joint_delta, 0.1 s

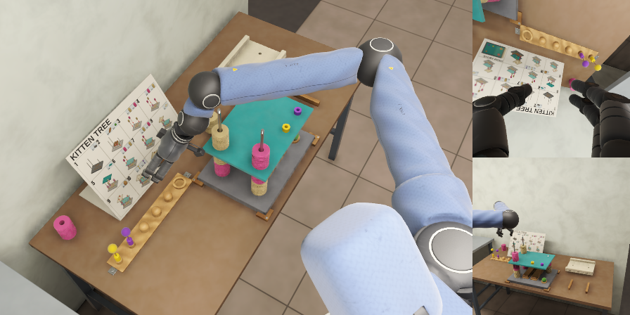R joints 81 41 -86 110 -65 -22 27, 822 -77 321, 40 29 -87, -57 82 1, 71, tips 0 -47 176, 15 46 178, -15 46 178. Torso joints 794. Base. Camera 52 232 1501, 45 -35 -83, -63 -78 -1

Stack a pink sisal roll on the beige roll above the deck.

R482455494470515474495501t500500500i500500500m500500500 B500500500
